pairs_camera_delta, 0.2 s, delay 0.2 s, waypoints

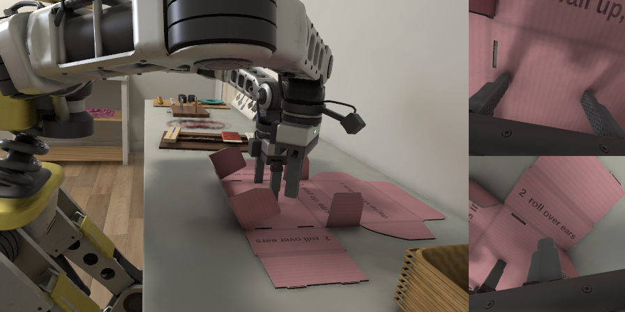R 98 58 604, -8 95 30, -40 25 -88, 0. L 71 72 806, -7 95 30, 22 31 -93, 100. Base. Camera 1098, 8 -95 -30

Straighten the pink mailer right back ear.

R: position x=+77 y=-8 z=+27 rotation rx=-3.4 ry=+38.4 rz=+12.4 grip=+40 | L: position x=-3 y=+16 z=+8 rotation rx=-0.2 ry=-0.1 rz=+0.4 | base forward=+0 left=+0 turn_left=+0.0
